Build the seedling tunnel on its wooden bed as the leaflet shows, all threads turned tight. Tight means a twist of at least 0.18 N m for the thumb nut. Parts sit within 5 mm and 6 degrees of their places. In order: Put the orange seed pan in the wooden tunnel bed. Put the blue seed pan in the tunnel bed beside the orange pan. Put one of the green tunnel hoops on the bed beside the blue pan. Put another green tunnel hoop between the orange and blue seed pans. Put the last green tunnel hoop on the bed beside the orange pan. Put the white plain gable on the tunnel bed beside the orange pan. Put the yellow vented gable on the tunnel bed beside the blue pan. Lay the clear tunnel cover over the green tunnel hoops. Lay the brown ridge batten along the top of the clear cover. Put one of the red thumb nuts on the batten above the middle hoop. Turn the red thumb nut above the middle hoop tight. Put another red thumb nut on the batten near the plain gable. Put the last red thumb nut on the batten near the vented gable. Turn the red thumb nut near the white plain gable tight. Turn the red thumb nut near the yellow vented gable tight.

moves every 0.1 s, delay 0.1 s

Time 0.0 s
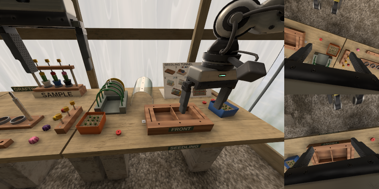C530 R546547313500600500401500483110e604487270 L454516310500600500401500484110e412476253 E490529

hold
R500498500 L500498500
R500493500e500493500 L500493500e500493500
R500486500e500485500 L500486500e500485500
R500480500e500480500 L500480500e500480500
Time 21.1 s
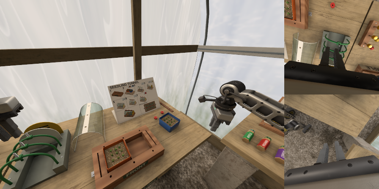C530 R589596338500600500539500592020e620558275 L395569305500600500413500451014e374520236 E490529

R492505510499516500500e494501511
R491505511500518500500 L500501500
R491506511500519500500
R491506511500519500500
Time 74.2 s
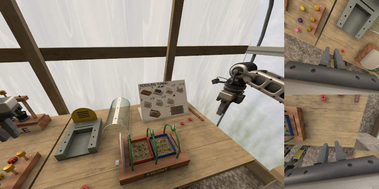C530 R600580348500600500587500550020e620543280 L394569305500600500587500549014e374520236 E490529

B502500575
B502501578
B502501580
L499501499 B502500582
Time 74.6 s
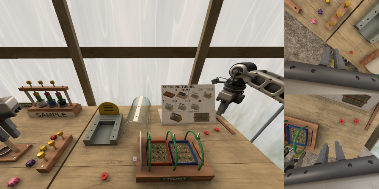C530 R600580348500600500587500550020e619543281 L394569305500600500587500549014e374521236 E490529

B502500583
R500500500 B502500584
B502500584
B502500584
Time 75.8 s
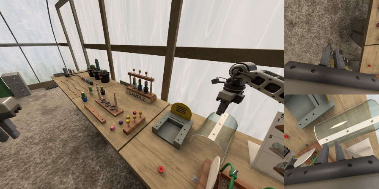C530 R600580348500600500587500550020e619543281 L394569304500600500587500549014e373521235 E490529

R501500500 L501499501 B502500558
B501500553
B501500547
R500499499 B501500542
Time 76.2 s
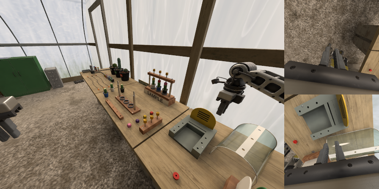C530 R600580348500600500587500550020e619543281 L394569305500600500587500549014e374520236 E490529

B501500536
B501500529
B501500522
B500500516
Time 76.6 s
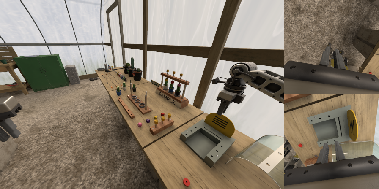C530 R600580348500600500587500550020e620543280 L394569305500600500587500549014e374520236 E490529

R501500499 L501500501 B500500510
hold
R501501500
hold
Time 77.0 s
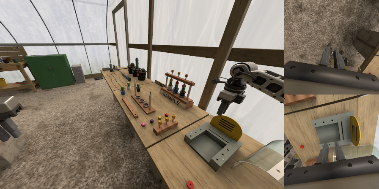C530 R600580347500600500587500550020e620543280 L395569305500600500587500549014e374520236 E490529

hold
hold
R507503502
R515506505
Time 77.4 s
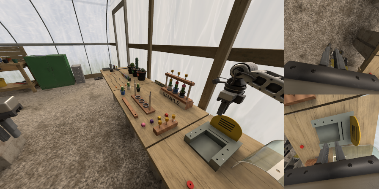C530 R601580348500600500587500550020e620543280 L395569305500600500587500549014e374520236 E490529

R528511510500501500500
R539515514
R544517515500501500500
R542517515500501500500
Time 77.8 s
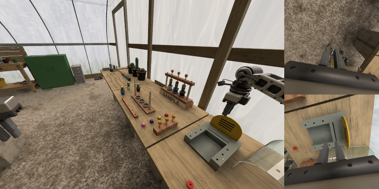C530 R614585352499600500587501549020e619543281 L395569305500600500587500549014e374520236 E490529

R532512512
R520507507
R510503503
hold
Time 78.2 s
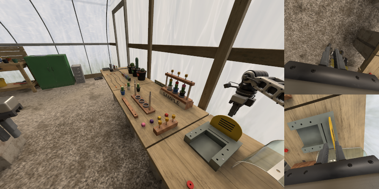C530 R626590356499600500588501548020e616544285 L395569305500600500587500549014e374520236 E490529

hold
hold
E493502
E472508
E441516
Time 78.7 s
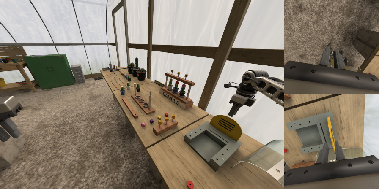C530 R626590357500600500587500549020e616544286 L394569304500600500587500550014e374520235 E490529

E408525
E380533
E361538
E354539
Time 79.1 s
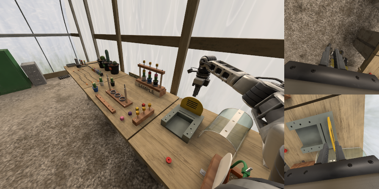C535 R578589392500600500567500575020e592543321 L376567266500600500566500575014e380519194 E471535

E360538
E379533
E408525
E444515
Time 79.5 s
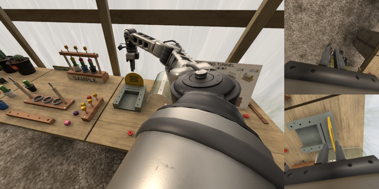C544 R473586409500600500512500599020e525540359 L379564190500600500511500599014e423516133 E436544

hold
hold
hold
hold
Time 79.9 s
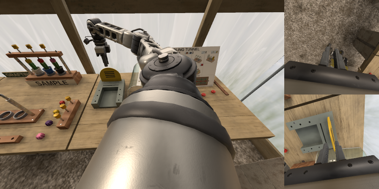C547 R440585401500600500493500600020e500539361 L390564168500600500492500600014e444515121 E425547

hold
hold
R500507501501501500500
R500515502
R501519502501501500500
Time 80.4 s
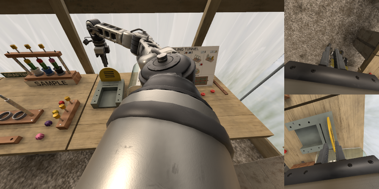C547 R440587401500600501493499600020e500539362 L390564168500600500491500600014e444515121 E425547

R501520501
R500518500501500500500
R500515500
R500508500
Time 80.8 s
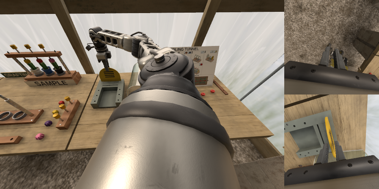C547 R440595401500600502494498600020e501542361 L390564168500600500491500600014e444515120 E425547

R500502500
hold
R500500500500500500480
hold
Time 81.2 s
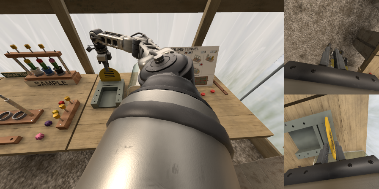C547 R440596401500600502494498600003e501543361 L390564168500600500491500600014e444515120 E425547

hold
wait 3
R500493500
R500485500
R500476499
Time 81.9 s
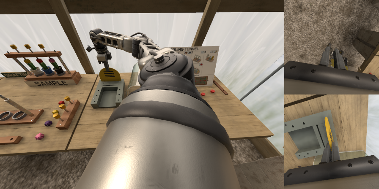C547 R440594401500600502494498600003e501542361 L390564168500600500491500600014e444515120 E425547

R500471499
R500466500
R499462500
R499458500
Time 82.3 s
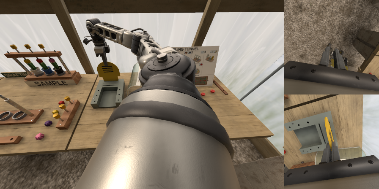C547 R440581401500600502494498600003e500537362 L390564168500600500491500600014e444515120 E425547

R500456499
R500465499
R500478500
R500491501
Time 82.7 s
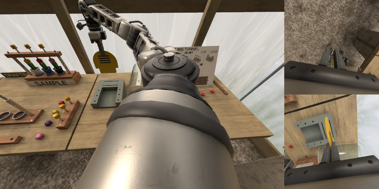C547 R440566401500600502494498600003e497533361 L390564168500600500491500600014e444515121 E425547

R500498500
hold
hold
B498500500
B491500500
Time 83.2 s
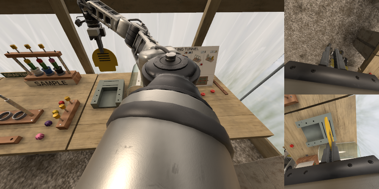C547 R440563401500600502494498600003e496532361 L390564168500600500491500600014e444515120 E425547

B481500499
B471500498
B462500498
B453500498
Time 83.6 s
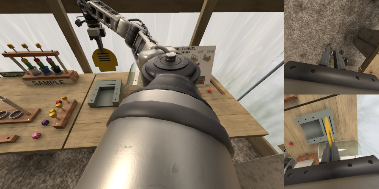C547 R440564401500600502494498600003e496532361 L390564168500600500492500600014e444515120 E425547

B446500498
B441500498
B437500498
B434500497
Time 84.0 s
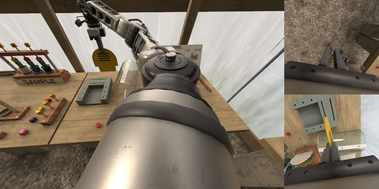C547 R440564401500600502494498600003e496532361 L390564168500600500492500600014e444515120 E425547

B432500497
B432500497
B433500498
B437501498
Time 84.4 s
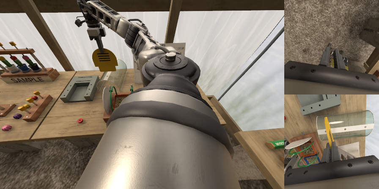C547 R440563401500600502494498600003e496532361 L390564168500600500491500600014e444515120 E425547

B441501498
B447500498
B454500498
B462500498
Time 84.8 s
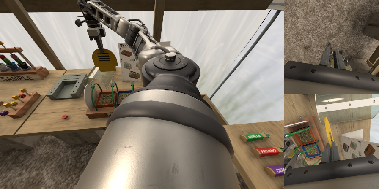C547 R440563401500600502494498600003e498532361 L390564168500600500491500600014e446515120 E425547

B470500498
R499500500 B480500499
B490500500
B499500497
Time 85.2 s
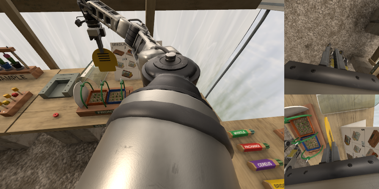C547 R440563401500600502494498600003e495532361 L390563168500600500491500600014e444515121 E425547

B504500489
B508500479
R501500501 L500500501 B511499468
R501500501 B515499457
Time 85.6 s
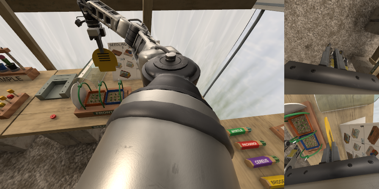C547 R440563401500600502494498600003e496532361 L390564168500600500491500600014e444515121 E425547

B518499448
L499500501 B520499441
R501500500 B522499434
B524499428
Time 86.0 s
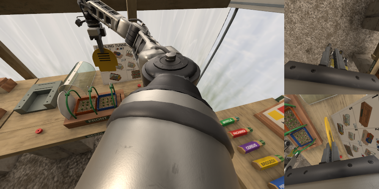C547 R440563401500600502494498600003e496532361 L390564168500600500491500600014e444515121 E425547

R501500501 L500500501 B526498424
B527498422
B528498421
B527498422
